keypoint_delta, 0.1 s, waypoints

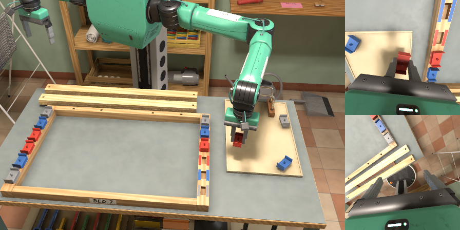R -527 692 1276, 0 100 0, -89 0 46, 110. L 233 909 922, 0 100 0, -96 0 28, 29. Base. Camera 1012, 0 65 76, 100 0 0

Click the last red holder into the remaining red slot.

R500500501500499499500500499 L428501475528499491474499512 B500500500
